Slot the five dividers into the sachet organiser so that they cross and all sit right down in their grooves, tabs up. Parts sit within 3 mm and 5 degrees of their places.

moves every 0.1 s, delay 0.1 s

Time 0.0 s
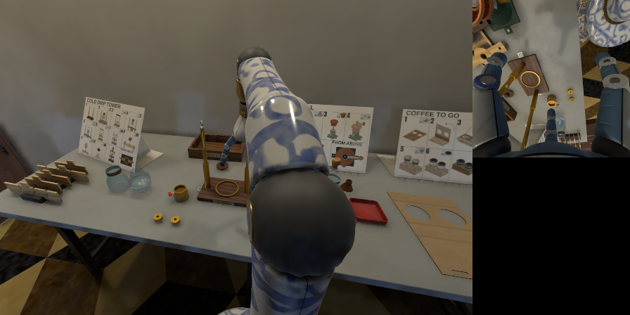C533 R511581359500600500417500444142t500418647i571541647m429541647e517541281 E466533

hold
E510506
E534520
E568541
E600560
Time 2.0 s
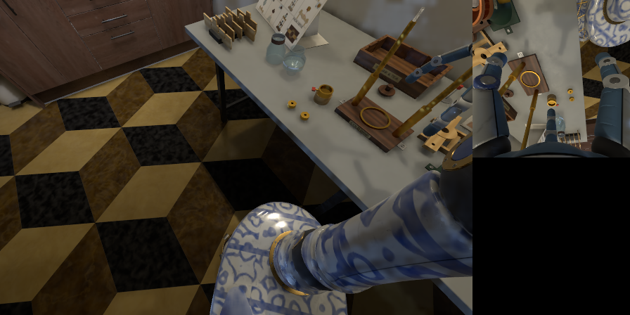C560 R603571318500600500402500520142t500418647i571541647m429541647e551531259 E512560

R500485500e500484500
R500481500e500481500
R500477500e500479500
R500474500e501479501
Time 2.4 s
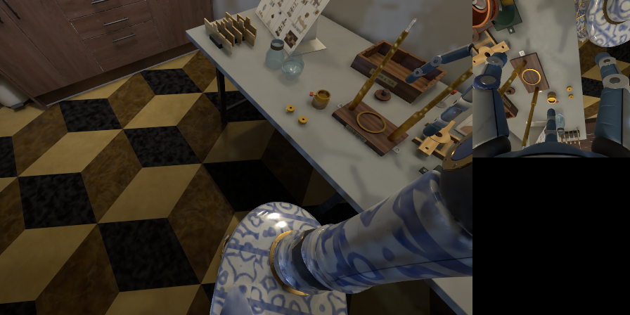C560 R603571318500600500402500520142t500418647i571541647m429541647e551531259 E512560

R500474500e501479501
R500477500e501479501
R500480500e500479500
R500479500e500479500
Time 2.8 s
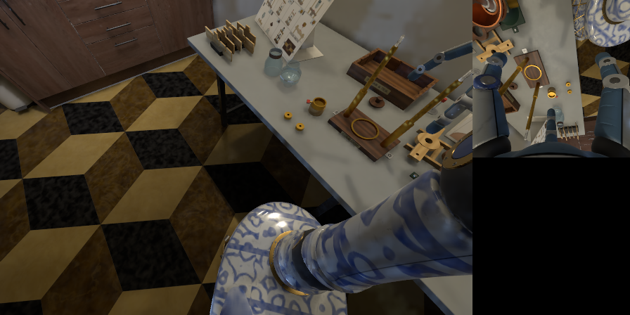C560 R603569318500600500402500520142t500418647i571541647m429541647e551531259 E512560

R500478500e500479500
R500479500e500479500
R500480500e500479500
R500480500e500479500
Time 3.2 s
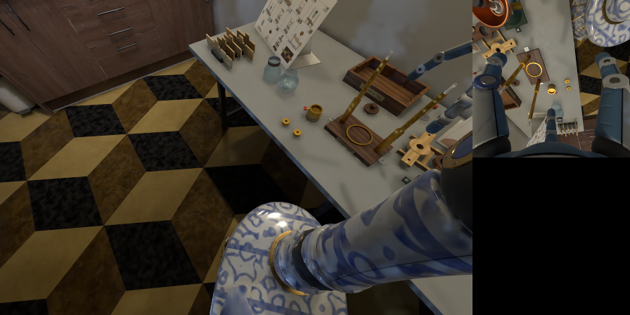C560 R603569318500600500402500520142t500418647i571541647m429541647e551531259 E512560

R500478500e500479500
R500479500e500479500
R500480500e500479500
R500479500e500479500
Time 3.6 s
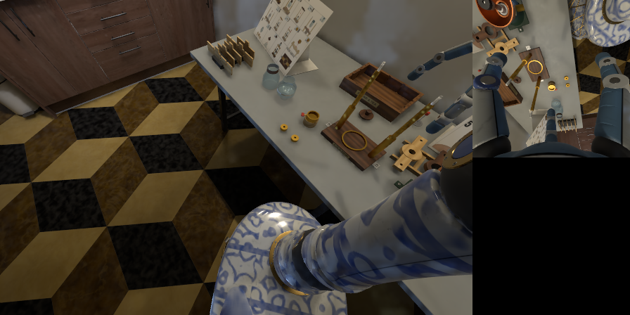C560 R603569318500600500402500520142t500418647i571541647m429541647e551531259 E512560

R500479500e500479500
R501480500e500479500
R501479500e500479500
R500479500e500479500
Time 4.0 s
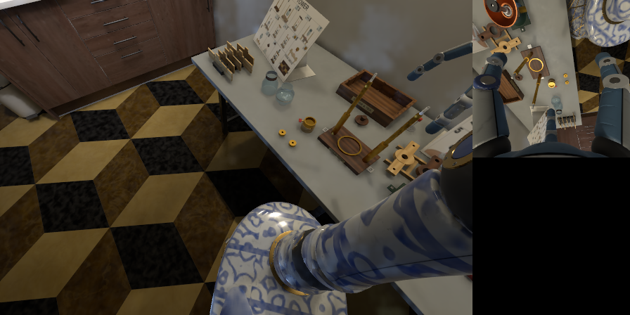C560 R603569318500600500402500520142t500418647i571541647m429541647e551531259 E512560

R499478500e500479500
R500479500e500480500
R500480500e500480500
R500481500e500479500
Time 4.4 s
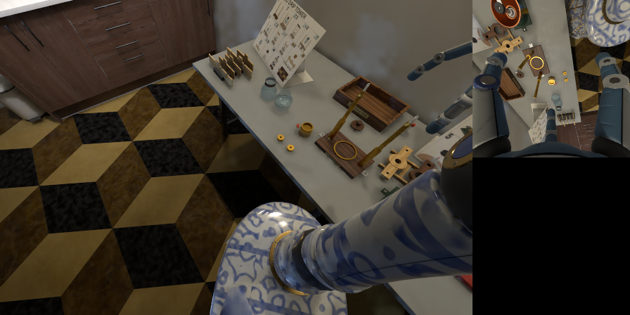C560 R603569318500600500402500520142t500418647i571541647m429541647e551531259 E512560

R500479500e500479500
R500478500e500479500
R500479500e500479500
R500480500e500479500
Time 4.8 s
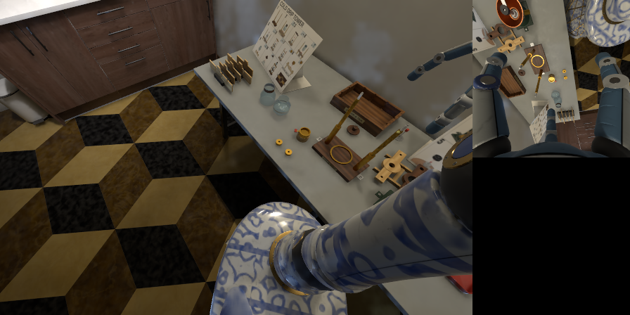C560 R603569318500600500402500520142t500418647i571541647m429541647e551531259 E512560

R500478500e500479500
R500479500e500479500
R500482500e499479499
R500486500e498480498
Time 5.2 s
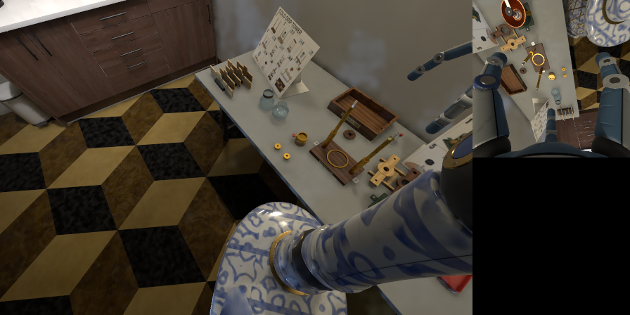C560 R603569318500600500402500520142t500418647i571541647m429541647e551531259 E512560

R500491500e499486499
R500495500e500494499
hold
hold
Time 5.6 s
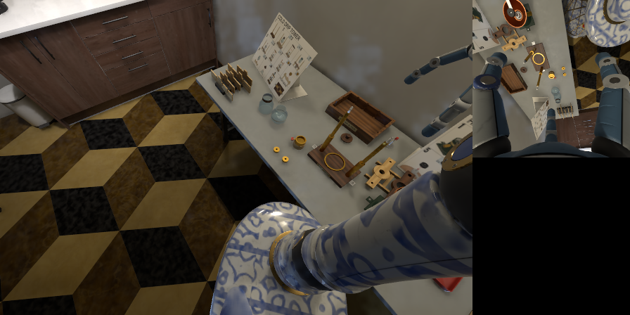C560 R603571318500600500402500520142t500418647i571541647m429541647e551531259 E512560

hold
hold
B501501498
B505505493
B511511486
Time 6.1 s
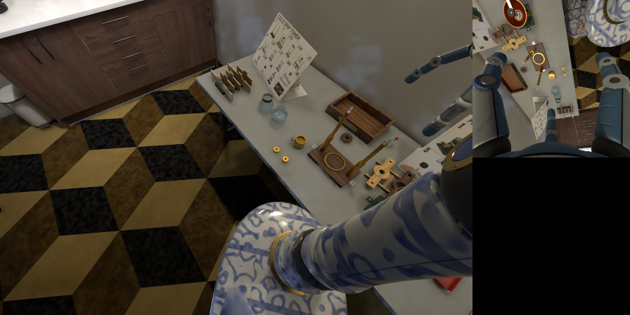C560 R603571318500600500402500520142t500418647i571541647m429541647e551531259 E512560

B517517479
B523522472
B528527464
B533531458
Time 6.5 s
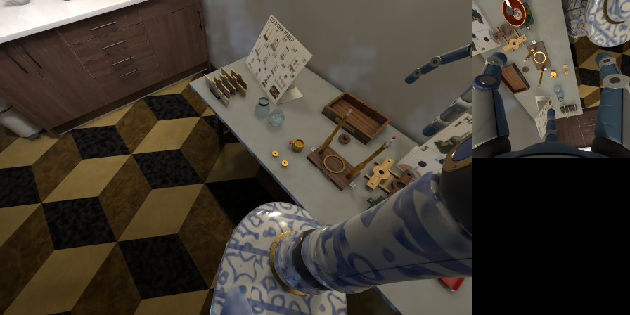C560 R603571318500600500402500520142t500418647i571541647m429541647e551531259 E512560

B537536453
B542540447
B545541444
B548544440
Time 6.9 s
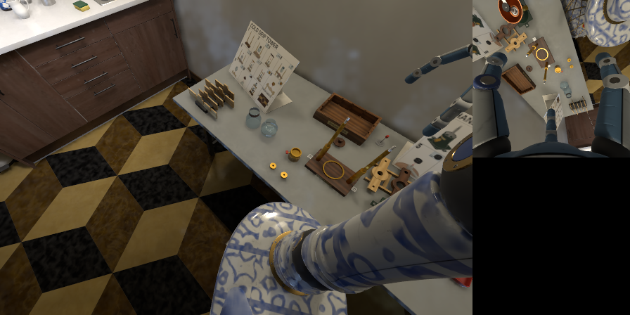C560 R603571318500600500402500520142t500418647i571541647m429541647e551531259 E512560

R501500501 B550547438
B551548437
B552547436
B551546437
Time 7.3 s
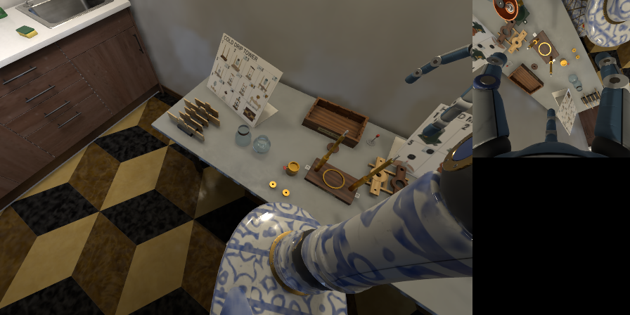C560 R603571318500600500402500520142t500418647i571541647m429541647e549531262 E512560

B551547437
B548544441
B545542444
B541539448
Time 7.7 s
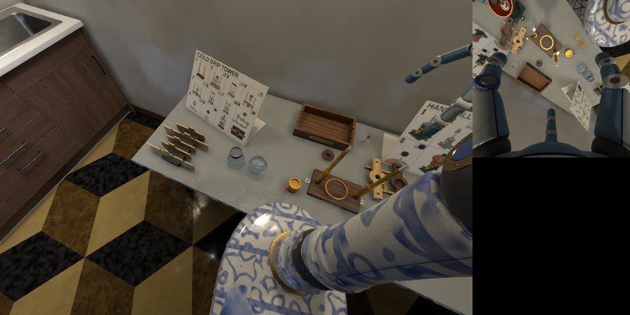C560 R603571318501600500402501520142t500418647i571541647m429541647e552531259 E512560

B537536453
B534532458
B529527464
B522522472
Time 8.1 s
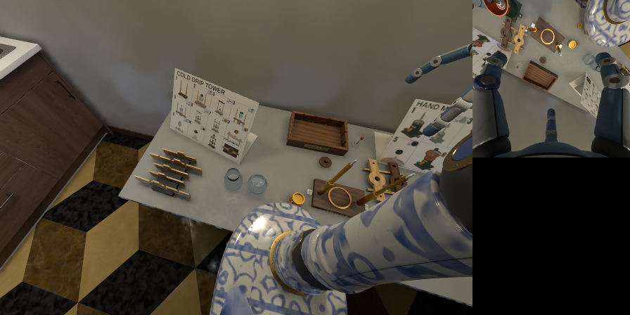C560 R603571318500600500402500520142t500418647i571541647m429541647e551531259 E512560

B516516479
B511511486
B505505493
hold
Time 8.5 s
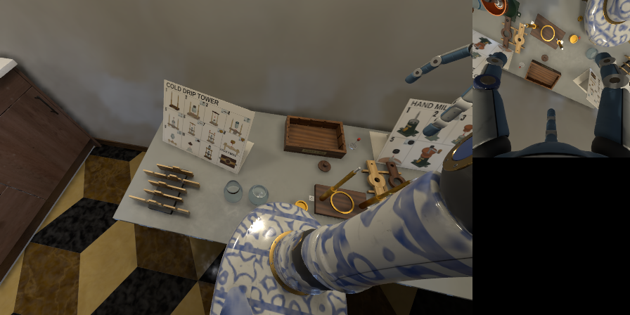C560 R603571318500600500402500520142t500418647i571541647m429541647e551531259 E512560

hold
hold
hold
hold
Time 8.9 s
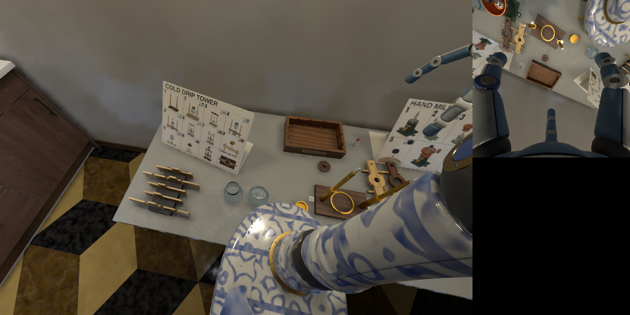C560 R603571318500600500402500520142t500418647i571541647m429541647e551531259 E512560

R494500499500498500500t500502500i499499500m501499500
R484500499500496500500t500507500i494497500m506497500
R465499498500492500500t500512500i490494500m510494500
R449499496500488500500t500511500i490495500m510495500
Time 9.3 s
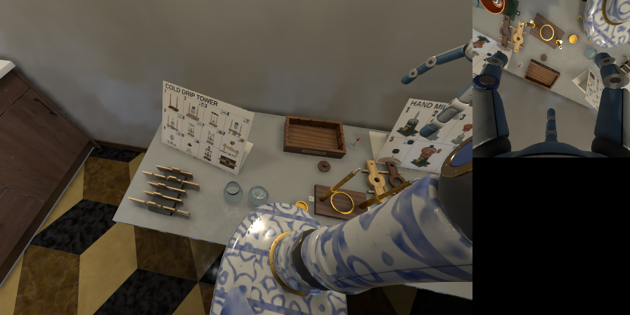C560 R600571318500600500401500517142t500421647i569540647m431540647e549530257 E512560

R437499495500485500500t500509500i491495500m509495500
R433500495500484501500t500506500i491495500m509495500
R433500495500484501500t500505500i491494500m509494500
R433499495499484501500t500505500i491495500m509495500
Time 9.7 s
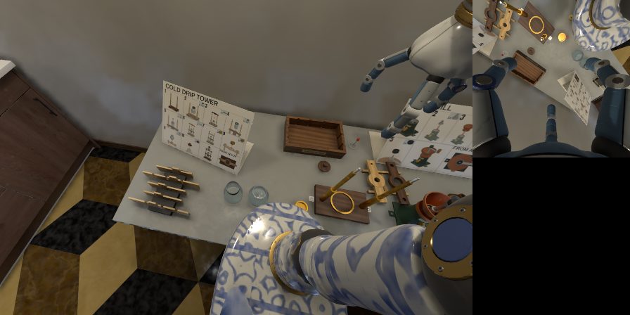C560 R575571316501600500400501497116t500433647i557533647m443533647e541531245 E512560

R432499495499483501500t500506500i491495500m509495500
R433501495500483501500t500507500i491495500m509495500
R432507495500484501500t500508500i490494500m510494500e493504487
R432516495500484502500t500508500i490494500m510494500
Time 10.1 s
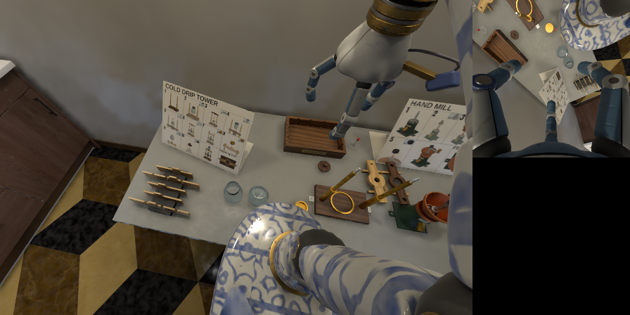C560 R547571313502600500404502473095t500440647i546527647m454527647e537533236 E512560

R432533495499484502500t500508500i490494500m510494500
R433549495499484501500t500508500i490494500m510494500
R433558495500483501500t500508500i489494500m511494500
R432561495501483502500t500511500i489494500m511494500
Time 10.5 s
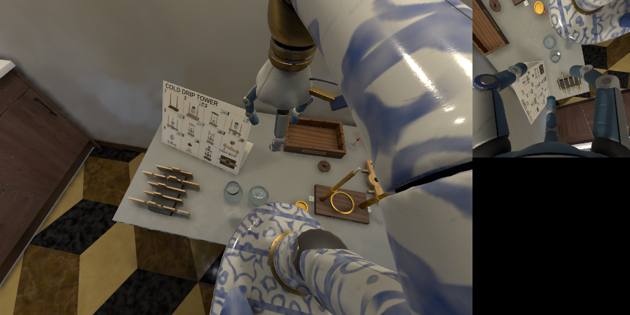C560 R518584311502600500413501451071t500450647i535520647m465520647e536533233 E512560

R433561495500484502500t500512500i489493500m511493500
R432561495500484502500t500512499i489494499m511494499
R432561496500483502500t500513499i494497499m506497499
R432560495501483502500t500513500i496498500m505497500
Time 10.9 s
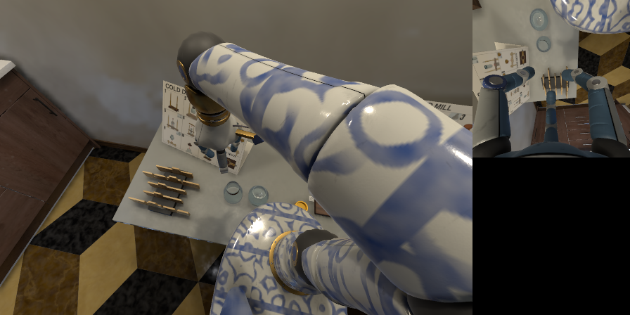C560 R489610309502600499427501432043t500463647i523513647m477513647e538531247 E512560

R431558495501484503500t500512500i498499500
R429559494500484503500t500501499i495497498m505497498
R429560494500483503500t500508496i486492493m514492493
R431560495501483503500t500501499i499499499m501499499
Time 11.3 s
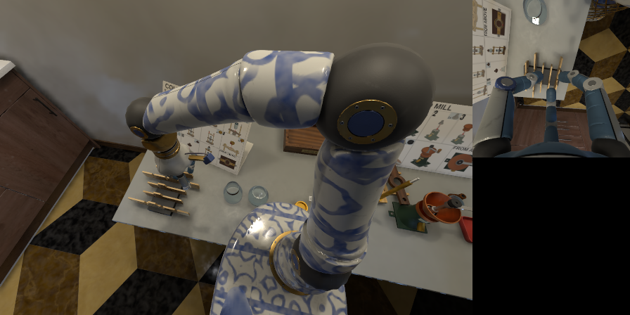C560 R460636306502600499446501416028t500477646i518511646m482510647e531539288 E512560

R432561495501484503500t500509498i494496497m506496497
R435561495501485502500t500512497i490494495m510494495
R445562496501487502500t500514495i486492492m514492492
R461557497501491502500t500495503i508505504m491505504
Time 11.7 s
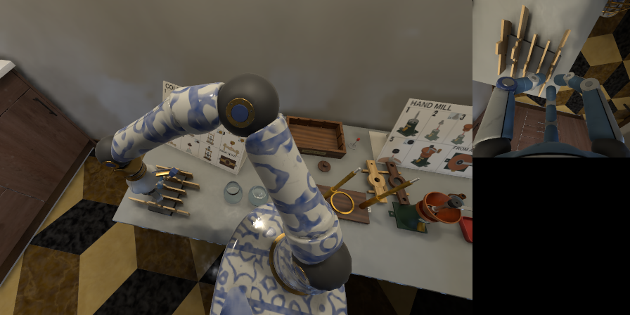C560 R432662304502600499467500405010t500484644i510506642m490505643e504562304 E512560

R480541499501495502500m488508506
R493525501
R499512501
hold
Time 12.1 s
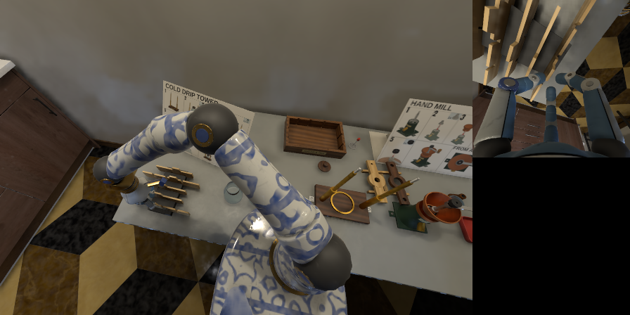C560 R421680303501600500476500403022t500480646i516509646m484509646e492576306 E512560

hold
hold
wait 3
R500500501
hold
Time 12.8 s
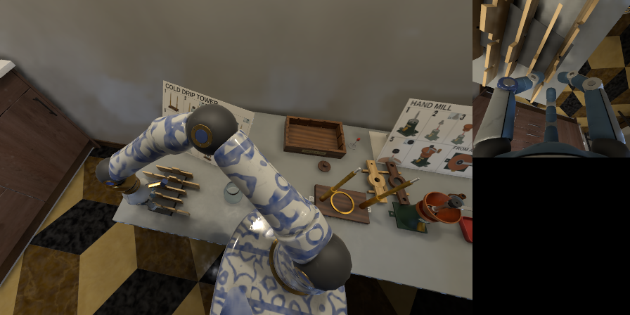C560 R421681303500600500476500403026t500479647i518510646m482510647e492577306 E512560

hold
hold
R499502497
R498505495
R499507497
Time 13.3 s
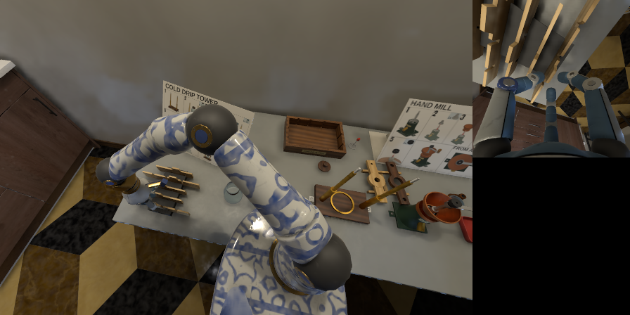C560 R421681303500600500476500403026t500479647i518510646m482510647e491577305 E512560

R500509499
R500511500
R500513500t500503500i498499500m502499500
R500511500t500505500i497498500m504498500
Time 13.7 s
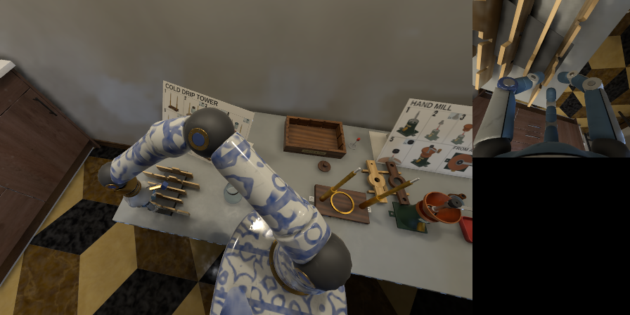C560 R420685302500600500476500403026t500479647i518510646m482510647e490579305 E512560

R500506500t500505500i496498500
Rt500505500i496498500m505498500
Rt500505500i496498500m505497500
Rt500505500i496497500
